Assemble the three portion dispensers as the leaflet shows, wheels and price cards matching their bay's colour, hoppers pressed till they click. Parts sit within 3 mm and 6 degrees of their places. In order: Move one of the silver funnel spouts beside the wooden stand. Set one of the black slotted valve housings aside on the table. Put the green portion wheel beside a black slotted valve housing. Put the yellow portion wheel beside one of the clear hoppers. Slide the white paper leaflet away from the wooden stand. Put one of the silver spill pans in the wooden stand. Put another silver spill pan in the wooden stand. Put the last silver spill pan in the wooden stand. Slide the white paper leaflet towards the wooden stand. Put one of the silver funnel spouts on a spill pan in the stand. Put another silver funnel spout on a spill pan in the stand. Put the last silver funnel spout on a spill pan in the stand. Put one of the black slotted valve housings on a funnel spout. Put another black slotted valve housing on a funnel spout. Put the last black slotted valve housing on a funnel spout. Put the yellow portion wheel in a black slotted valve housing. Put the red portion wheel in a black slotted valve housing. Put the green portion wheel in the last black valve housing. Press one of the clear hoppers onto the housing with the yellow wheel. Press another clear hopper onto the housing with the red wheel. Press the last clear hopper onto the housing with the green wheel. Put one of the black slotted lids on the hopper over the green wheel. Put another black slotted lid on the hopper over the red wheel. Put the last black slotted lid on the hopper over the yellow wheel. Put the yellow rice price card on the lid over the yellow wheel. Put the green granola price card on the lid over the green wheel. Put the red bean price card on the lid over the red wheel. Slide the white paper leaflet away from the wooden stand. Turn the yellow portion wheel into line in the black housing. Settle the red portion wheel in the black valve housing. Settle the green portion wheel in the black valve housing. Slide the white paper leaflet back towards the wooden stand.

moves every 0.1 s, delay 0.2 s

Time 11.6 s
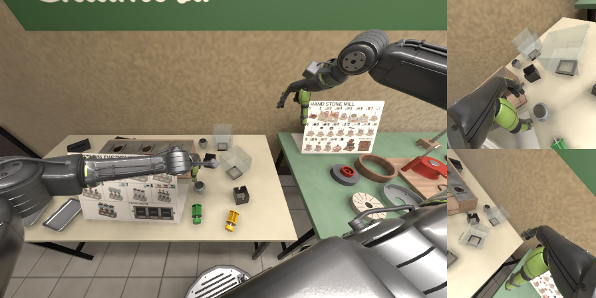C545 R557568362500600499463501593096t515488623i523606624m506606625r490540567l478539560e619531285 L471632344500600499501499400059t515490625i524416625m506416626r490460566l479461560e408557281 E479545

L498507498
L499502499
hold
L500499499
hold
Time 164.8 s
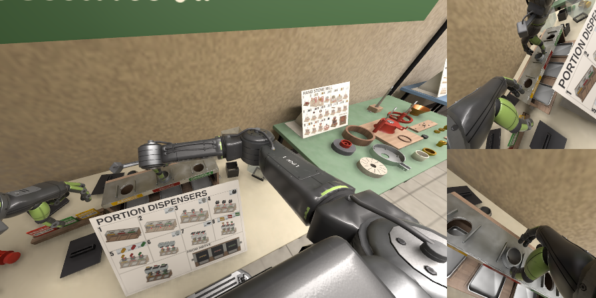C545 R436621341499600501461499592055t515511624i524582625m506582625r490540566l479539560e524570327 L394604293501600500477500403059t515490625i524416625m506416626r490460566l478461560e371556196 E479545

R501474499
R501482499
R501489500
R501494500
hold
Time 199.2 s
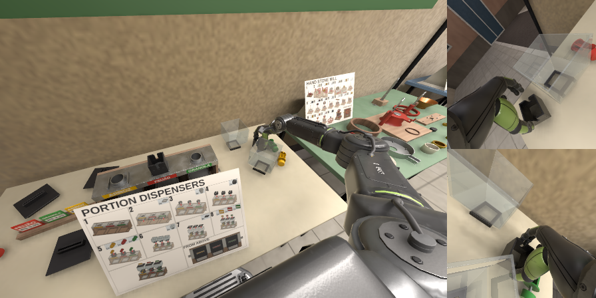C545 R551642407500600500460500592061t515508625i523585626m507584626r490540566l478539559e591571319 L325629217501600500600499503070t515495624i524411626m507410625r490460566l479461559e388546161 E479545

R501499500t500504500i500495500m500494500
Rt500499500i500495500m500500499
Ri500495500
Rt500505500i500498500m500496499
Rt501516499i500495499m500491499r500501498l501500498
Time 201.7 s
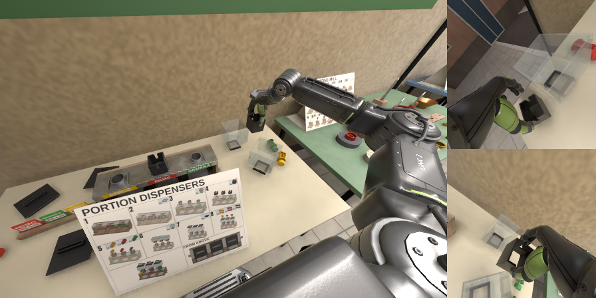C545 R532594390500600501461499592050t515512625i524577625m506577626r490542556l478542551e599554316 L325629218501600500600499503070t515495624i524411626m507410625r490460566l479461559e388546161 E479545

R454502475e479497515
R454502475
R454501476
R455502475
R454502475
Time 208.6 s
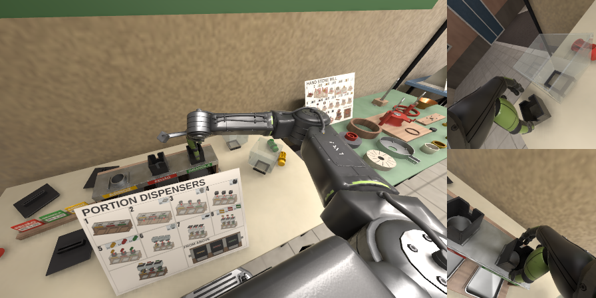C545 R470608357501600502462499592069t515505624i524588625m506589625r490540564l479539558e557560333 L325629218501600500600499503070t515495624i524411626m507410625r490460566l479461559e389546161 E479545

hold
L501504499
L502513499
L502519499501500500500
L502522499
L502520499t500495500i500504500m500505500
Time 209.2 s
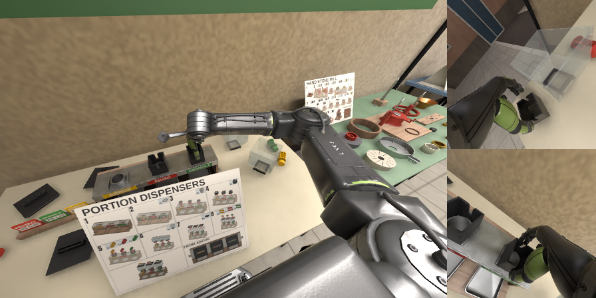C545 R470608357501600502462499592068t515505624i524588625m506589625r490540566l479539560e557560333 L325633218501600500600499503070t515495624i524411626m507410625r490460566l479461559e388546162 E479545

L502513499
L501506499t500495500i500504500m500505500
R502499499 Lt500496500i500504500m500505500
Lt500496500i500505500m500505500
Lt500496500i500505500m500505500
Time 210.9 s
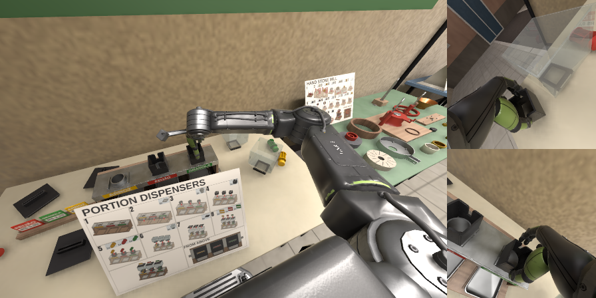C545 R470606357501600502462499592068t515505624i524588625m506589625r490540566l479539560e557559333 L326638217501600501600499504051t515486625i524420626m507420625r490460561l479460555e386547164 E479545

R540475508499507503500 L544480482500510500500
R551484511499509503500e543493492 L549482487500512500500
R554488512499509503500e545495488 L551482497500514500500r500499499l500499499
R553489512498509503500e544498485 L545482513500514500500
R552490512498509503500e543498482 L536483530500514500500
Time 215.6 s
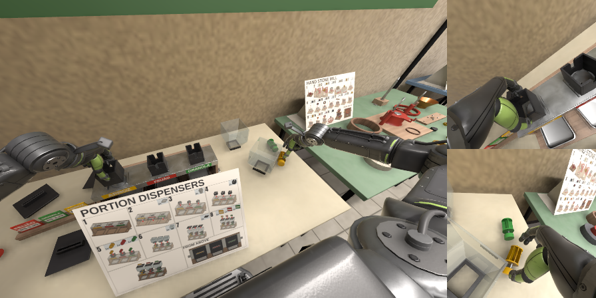C545 R577634381473596501536509593068t515505624i524588625m506589625r490540566l479539560e617558295 L401602327500600500537500407050t515486625i524421625m507421625r490458556l478458551e373563237 E479545

L500501500
L500503500
L500504500500499499500
L499504499
L499504499500500500500
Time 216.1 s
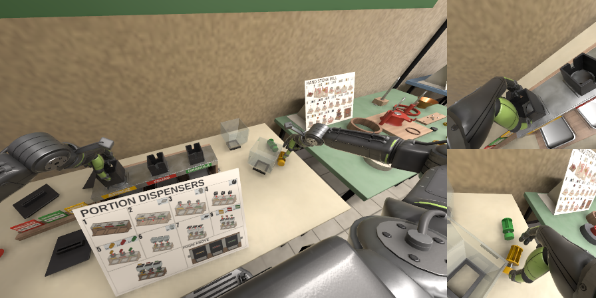C545 R577634381473596501535509593068t515505624i524588625m506589625r490540566l479539560e617558295 L401603327501600500538500407051t515486625i524420626m506420626r490457556l478458551e373563237 E479545

L499504499
L500504499
L500505498
L500504498
L500499499
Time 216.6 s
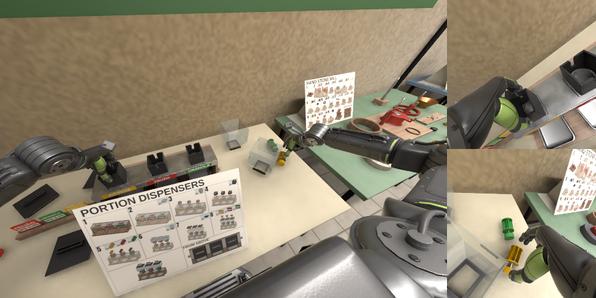C545 R577634381473596501535509593068t515505624i524588625m506589625r490540566l479539560e617558295 L401606328501600500538499408051t515486625i524420626m506420626r490457556l478458551e373564237 E479545

hold
L500499499
hold
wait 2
L499495498
L499491498
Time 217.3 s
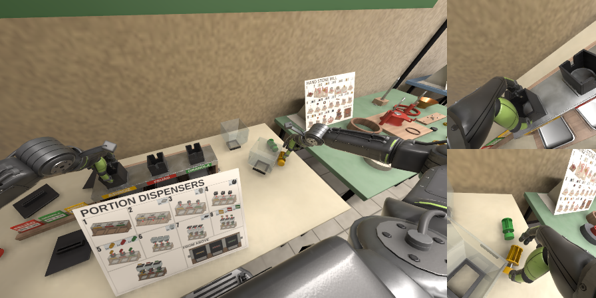C545 R577634381473596501535509593068t515505624i524588625m506589625r490540566l479539560e617558295 L401606328501600500538499408051t515486625i524420626m506420626r490457556l478458551e373564237 E479545

L500491499500500502500
L500494499499500503500
L500497499499500503500
hold
hold
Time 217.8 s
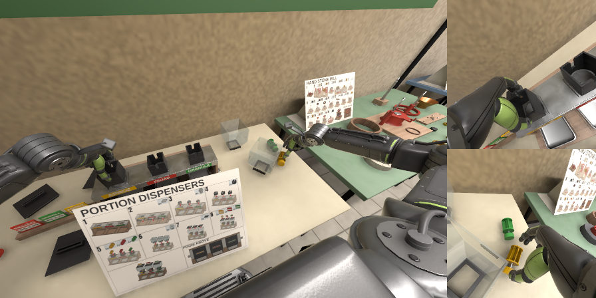C545 R577634381473596501535509593068t515505624i524588625m506589625r490540566l479539560e617558295 L401603327499600499538499408051t515486625i524420626m506420626r490457556l478458551e373563238 E479545

hold
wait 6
L499499499501499498500
L499500499
L499502498
L500504498
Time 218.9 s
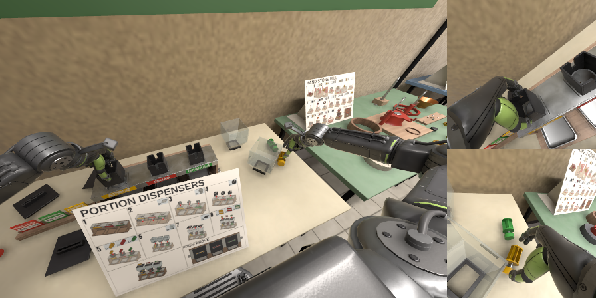C545 R577634381473596501535509593068t515505624i524588625m506589625r490540566l479539560e617558295 L401603327498600499539500408051t515486625i524420626m506420626r490457556l478458551e373563238 E479545

L500505499
L499505499
L499504499
L499504499
L500504499
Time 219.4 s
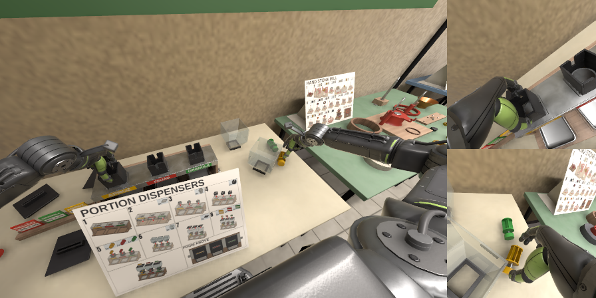C545 R577634381473596501535509593068t515505624i524588625m506589625r490540566l479539560e617558295 L401606327499600499539499408051t515486625i524420626m506420626r490457556l478458551e373564238 E479545

L500503499
hold
Lt503477495i498512498
hold
hold
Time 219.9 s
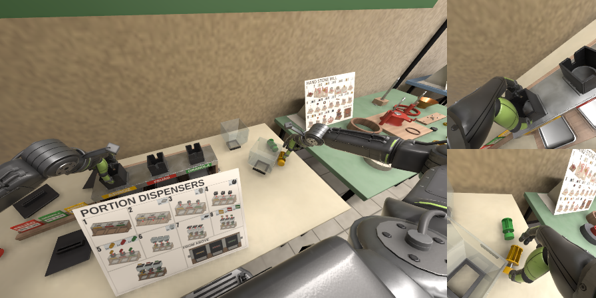C545 R577634381473596501535509593068t515505624i524588625m506589625r490540566l479539560e617558295 L401608328499600499539500408050t515486625i524421626m506420626r490457556l478458551e373565238 E479545

hold
Lt501488499i500506500m500506499
Lt500500501i501500500m501500500
Lt500502500i500498500m500498500
Lt500503500i500496500m500496500
Lt500507500i499491500m499491500r500501502l500501501
Lt500507500m500493500r501503503l501503503
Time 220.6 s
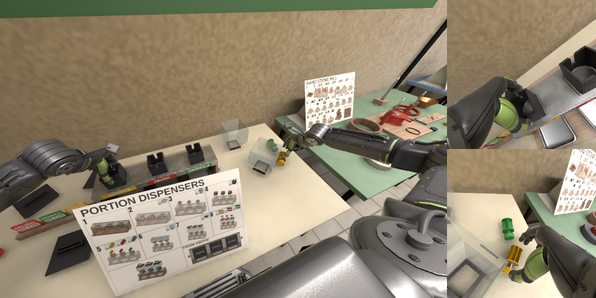C545 R577634381473596501535509593068t515505624i524588625m506589625r490540566l479539560e617558295 L401608328499600499539500408055t515489624i524419625m507419626r490457556l478458551e373565238 E479545

Lt500504500i500496500r500501505l500501504
Lr500501504l501502504
Lt500499500l501501506
Li500501500r500500502
Lr500500502
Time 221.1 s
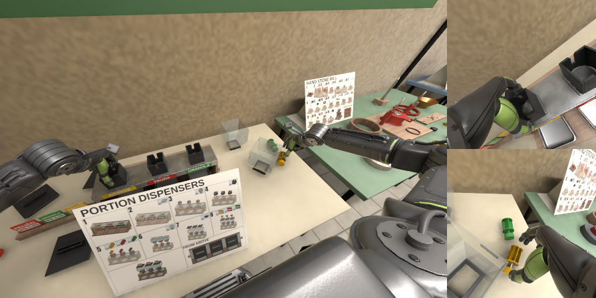C545 R577634381473596501535509593068t515505624i524588625m506589625r490540566l479539560e617558295 L401608328499600499539500408069t515495624i523411626m506412626r490459561l478460555e373565238 E479545

Lr500500502
Lr500500502
Ri499501500m500499500 Lr500500502
Rt500496501i498505501m499487496 Lr500500502
Rt500490500i495512500m499466481
Rt500486499i493515499m500460463
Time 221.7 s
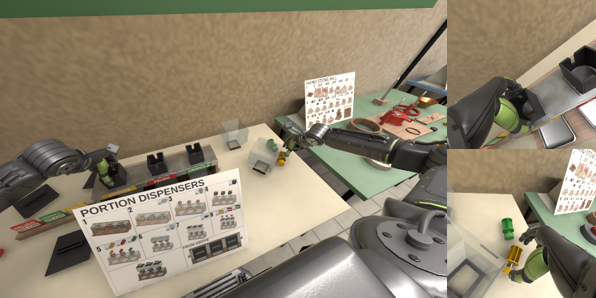C545 R577634381473596501535509593068t515505624i523589625m506588625r490540566l479539560e617558295 L401608328499600499539500408068t515495624i523412626m506411626r490459565l479461559e373565238 E479545

Rt501487498i494511498m501471460
Rm501488472
hold
Rt500499500m500499494
Rm500500495
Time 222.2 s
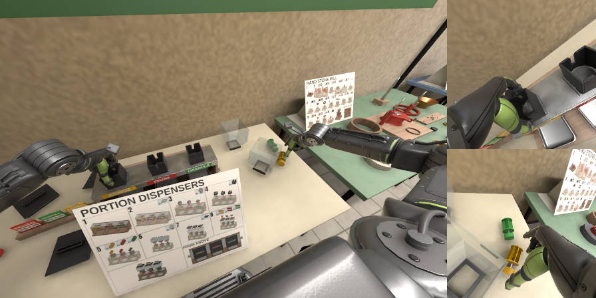C545 R577634381473596501535509593072t515488623i516605624m506544579r490540566l479539560e617558295 L401608328499600499539500408068t515495624i523412626m506411626r490459566l479461559e373565238 E479545

R499504499500499500500t500503501i500498501
R499513499500498500500t500508502i500493502m500500497r500500498l500500498
R499520499500497500500t500504501i500498500m500500499r500500499l500500499
R499523499t500507502i500494502m500500499r500500499
R499520499t499504500i499499499m500500501r500500501l500500501
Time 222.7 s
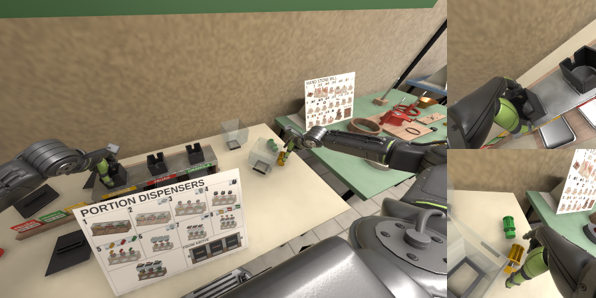C545 R577638381473596500534509594064t516493624i516599626m506544573r490540565l478539559e617559296 L401608328499600499539500408068t515495624i523412626m506411626r490459566l479461559e373565238 E479545

R499513499501500500500
R499506499t500501499i500499499
Rt500502499i500496499
R500499499500500500500t500504500i500495500
Rt500501500i500499500
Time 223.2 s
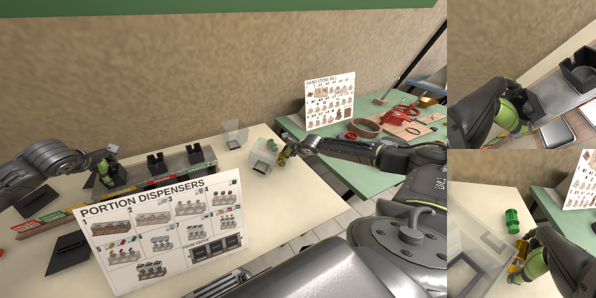C545 R577646381473596500532509594057t515498624i515595625m506544574r490540566l478539560e615562298 L401608328499600499539500408068t515495624i523412626m506411626r490459566l479461559e373565238 E479545

Rt500505501i500496501m500500499r500500499
Rt500510501i500490501m500500497r500500497l501500498
Rt500513501i500487501
Rm500500497r500500497l501501497
Rt501513501i501487501m500500497r500500497
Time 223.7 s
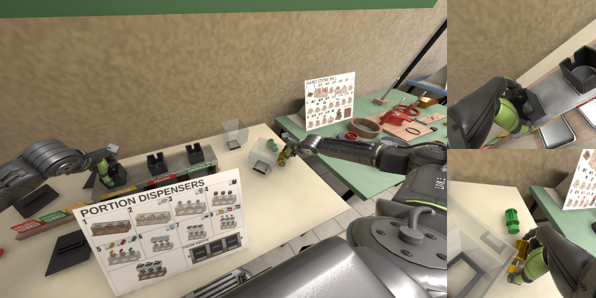C545 R577646381473596500532509594054t515499624i515594625m506544572r490540564l479539559e615562298 L401608328499600499539500408068t515495624i523412626m506411626r490459566l479461559e373565238 E479545

Rm500500497l501500498
Rm500500497r500500497l500500498
R499493499 L500495498
R500484499t500512501m500500497r500501497l500500498 L500486498
R501472496500499500500 L496475498500499499500
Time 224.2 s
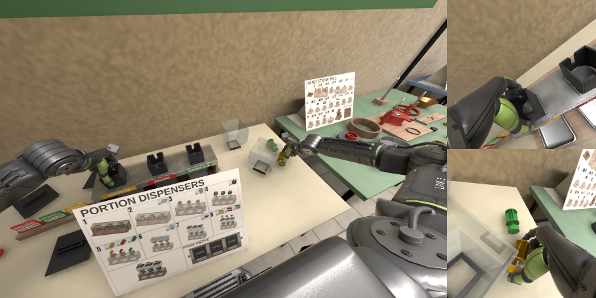C545 R577646381473596500532509594054t515500625i515594625m506544568r490540560l479540555e615562298 L401608327499600499539500408068t515495624i523412626m506411626r490459566l479461559e373565238 E479545

R503460490500498500500m500500497r500501498l500501498 L492466496500498499500
R505452485500498500500 L481471490500494500500m500501500
R506450481500497500500m500501498r500501498l500501498 L465487482500489500500
R506448480500496500500 L454500478500486499500e492495472
R507447479500496500500 L451505477499486498500e493494472
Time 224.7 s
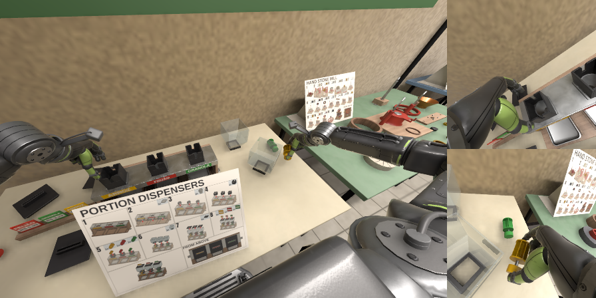C545 R579625376473596500529509595054t515500625i515594625m506544564r490541557l478541552e621554288 L393595323500600499548499412067t515495624i523412626m506412626r490459566l479461559e371560233 E479545

R507448479500496500500r499501499l500501499 L452506478499486499500
R507449479499496500500 L453507478499485499500
R506448479499496501500 L453508477500485499500
R503449478499496501500e505499481 L453509476500486499500
R497450476500496500500e503500485 L454511476499486500500
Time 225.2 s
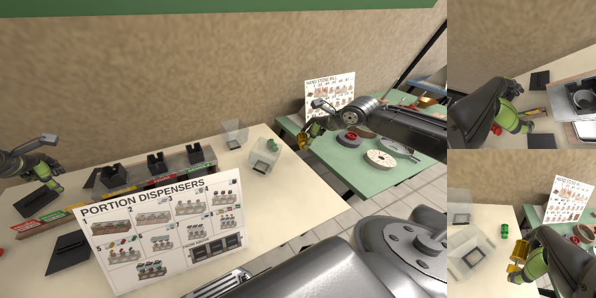C545 R583596365473596498523509597054t515500625i515594625m506545563r490543556l478542551e626547274 L367599312503600498570496429067t515495624i523412626m506412626r490459566l479461559e369559219 E479545

R490451474500496500500e502501490 L455513476499485500500
R482456473499495500500e501502496 L456514475500485499500
R473460473499495500500 L456515475500485499500
R465467474499495500500 L458518475499486499500
R459473475500495500500 L458519475499486499500
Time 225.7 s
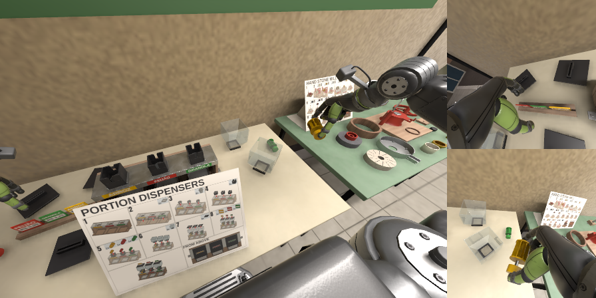C545 R578574353473596496516508598054t515500625i515594625m506545563r490543556l478542551e627548269 L345605300505600498585495448067t515495624i523412626m506412626r490459566l479461559e368559211 E479545

R455480476500496501500 L459519476500485500500
R451486477499496501500 L459520475500485500500
R449491479499496500500 L460520475499486499500
R449493480499496500500 L460520476499486499500
R449493480499496501500 L461520477500486500500
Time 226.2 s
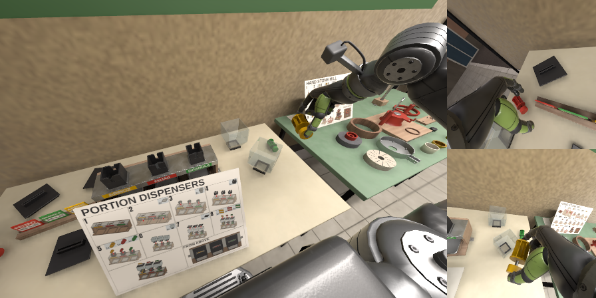C545 R554562339474596494508508599054t515500625i515594625m506545563r490543556l478542551e625549280 L322617286508600499596492474067t515495624i523412626m506412626r490459566l479461559e369560208 E479545

R449494480500496501500e466497552 L464520477500487500500
R449494480500496500500e460492552 L472519482500490500500
R450493479499496500500e456483547 L484520489500494501500e500505510
R449493478499496501500e456473537 L494517495499497501500
R450493479500496501500e457464527 L499510499
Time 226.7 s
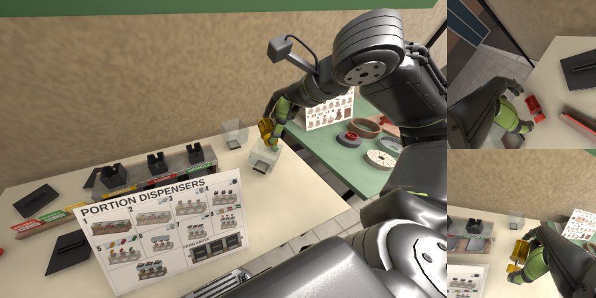C545 R526559328475596492501508600054t515500625i515594625m506545563r490543556l478542551e608548308 L303628275510599501599490496067t515495624i523412626m506412626r490459566l479461559e369564212 E479545

R450494479500496500500e456458520 L501505499
R451493479500497500500e455457514
R451493478500497501500e450465512 L502499499
R451493479500496501500e445474511
R451493479500496501500e446474505
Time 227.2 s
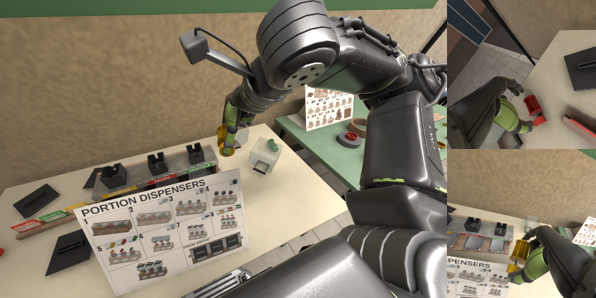C545 R498556316476597491494508599054t515500625i515594625m506545563r490543556l478542551e584528322 L302633274509600500600491498067t515495624i523412626m506412626r490459566l479461559e370566215 E479545

R451493479500496501500e449471498
R451493479500496501500e448477495
R451493479500497501500e446483494
R451494479500497501500e447488491
R451493479500496501500e449490488
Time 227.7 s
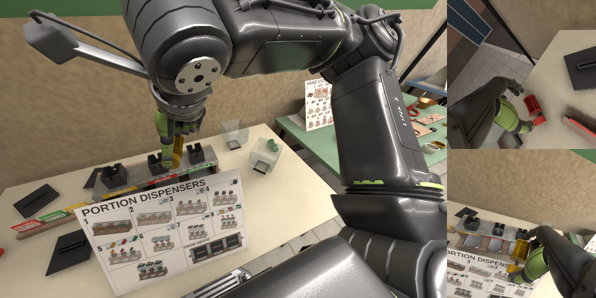C545 R470553304476596489487508599054t515500625i515594625m506545563r490543556l478542551e554513323 L303634274509600500600491498067t515495624i523412626m506412626r490459566l479461559e370566214 E479545

R451493482500496500500e451494486
R450493486500496501500e452496483
R449494494500496501500
R448494504500496501500e463499482
R451496516500496501500e471493479
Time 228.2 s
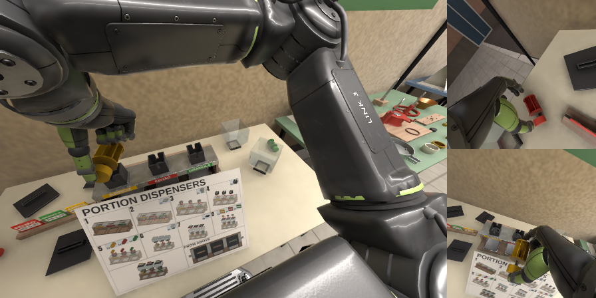C545 R442550295477597487481509598054t515500625i515594625m506545563r490543556l478542551e527508316 L303634274509600500600491498067t515495624i523412626m506412626r490459566l479461559e370566214 E479545

R456496527500496501500e477495482
R462496536500496501500e477507490
R466497542500496502500e476516495
R469504543500496502500
R471513542501496501500
